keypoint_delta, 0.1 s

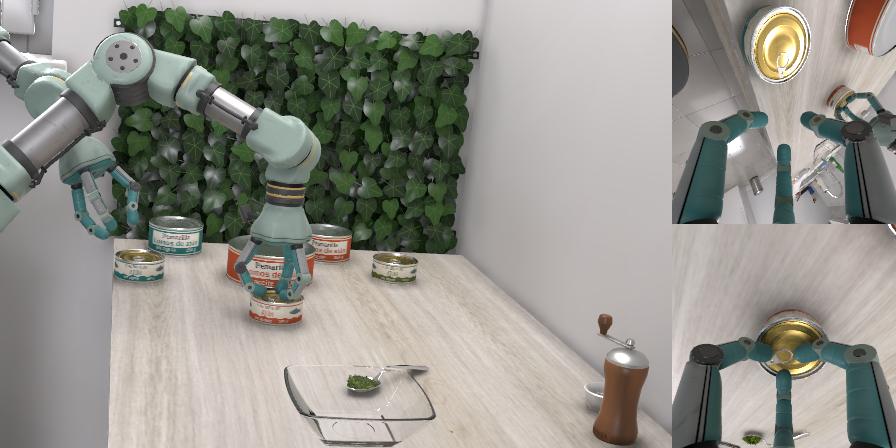R -47 484 1586, -1 100 -4, 97 2 23, 27, tips 0 -22 133, 18 11 133, -19 11 133. L -324 417 1688, 53 80 -29, 76 -30 57, 44, tips 0 30 146, 25 -15 146, -26 -15 147. Camera 523, 2 22 98, 100 -10 0

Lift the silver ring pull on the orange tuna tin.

R500508500497499500505499502t500500500i500500500m500500500 L500500500496502498503499503t500500500i500500500m500500499
